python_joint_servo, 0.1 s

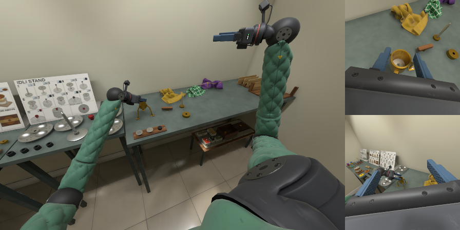R joints 23 54 43 128 -88 77 0, 532 -535 508, 86 50 -7, 50 -86 3, 110. L joints 48 2 -40 95 -136 68 -6, 852 -242 142, 42 -74 -52, -87 -50 0, 54. Torso joints 617. Camera 135 -53 540, 68 -42 -61, -53 -85 0
right.servo_j([0.395, 0.936, 0.743, 2.240, -1.530, 1.344, 0.005])
right.gripper.move(0.110)
left.servo_j([0.840, 0.039, -0.699, 1.651, -2.365, 1.189, -0.096])
left.gripper.move(0.054)
torso.move(0.617)

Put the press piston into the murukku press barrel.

left.servo_j([0.867, 0.026, -0.699, 1.648, -2.357, 1.209, -0.085])
